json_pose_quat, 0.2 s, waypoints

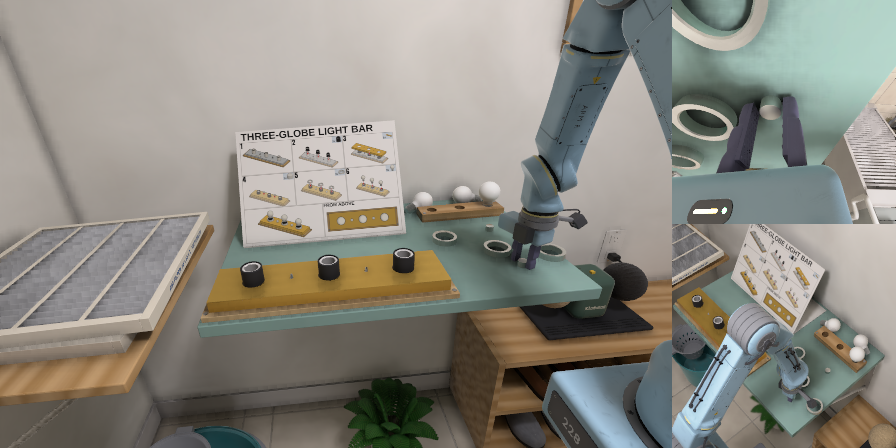R 52 -381 16, 1 0 -100, -31 95 0, 26. Camera 477 218 432, -4 -90 -43, -100 7 -6
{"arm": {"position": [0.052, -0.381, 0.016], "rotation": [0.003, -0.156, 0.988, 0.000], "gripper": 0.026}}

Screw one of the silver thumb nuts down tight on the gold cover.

{"arm": {"position": [0.052, -0.384, 0.016], "rotation": [0.002, -0.156, 0.988, 0.000], "gripper": 0.024}}
